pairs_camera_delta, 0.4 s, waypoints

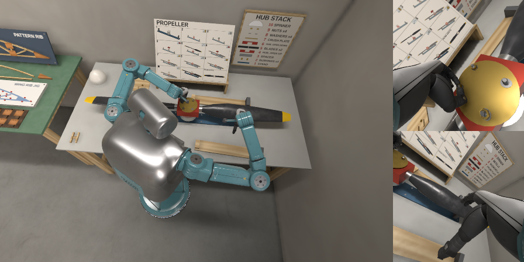R 230 -50 1067, -4 47 88, 31 -83 46, 96, tips 15 -22 118, 21 115 118, 4 117 120. L -86 -215 1283, -4 47 88, -36 81 -46, 2, tips 18 -33 106, 19 -58 108, 7 -43 72. Base. Camera 1199, 4 -47 -88

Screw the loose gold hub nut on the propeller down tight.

R: position x=+0 y=+0 z=+0 thumb thumb_x=+0 thumb_y=+0 thumb_z=+0 | L: position x=+2 y=-1 z=+1 rotation rx=-1.1 ry=+10.6 rz=+20.0 grip=-2 thumb thumb_x=+1 thumb_y=-9 thumb_z=-4 index index_x=+2 index_y=+9 index_z=-5 middle middle_x=+0 middle_y=+0 middle_z=-4 | base forward=+0 left=+0 turn_left=+0.0
